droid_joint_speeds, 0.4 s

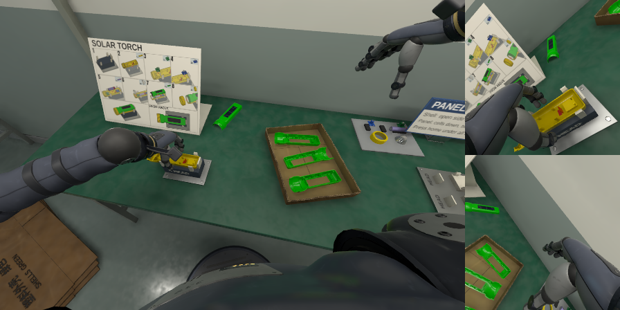R joints 35 109 -17 115 100 -65 21, 426 -442 295, 0 0 -100, 100 0 0, 96, tips 15 -12 123, 21 106 124, 4 106 125, -13 107 122, -28 104 102. L joints 63 46 -75 126 41 -73 55, 474 97 66, 2 -1 -100, -91 41 -3, 56, tips 15 -11 125, 24 -82 125, 6 -82 125, -10 -40 65, -22 -40 57. Torso joints 635. Base. Head -13 55. Camera 120 -16 536, 56 -13 -82, -22 -98 0

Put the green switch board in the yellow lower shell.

[0.00, 0.00, 0.00, 0.00, 0.00, 0.00, 0.00, 0.00, 0.000, 0.000, 0.000, 0.000, 0.000, 0.000, 0.000, 0.000, 0.000, 0.000, 0.000, 0.000, 0.000, 0.000, 0.000, 0.16, 0.00, 0.13, 0.06, 0.23, -0.16, -0.03, 0.41, 0.000, 0.000, 0.000, 0.000, 0.000, 0.000, 0.000, 0.000, 0.000, 0.000, 0.000, 0.000, 0.000, 0.000, 0.003, 0.000, 0.000, 0.000, 0.000, 0.00, 0.00]
